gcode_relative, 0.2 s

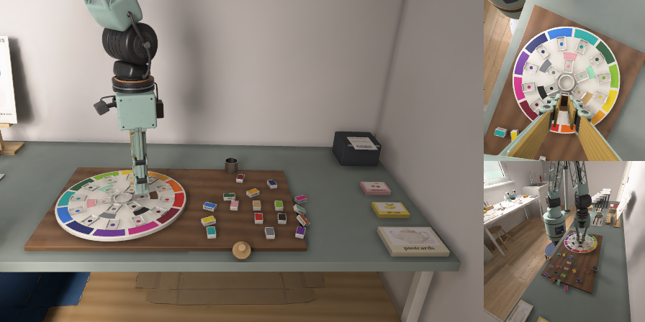R 615 1 66, 0 0 -100, 57 82 0, 18. Base. Camera 68 -699 566, 72 53 -45, 61 -79 5

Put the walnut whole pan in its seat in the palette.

G91 G1 X-0.4 Y0.1 Z-3.7 A0.0 B0.0 C0.0 S12.5
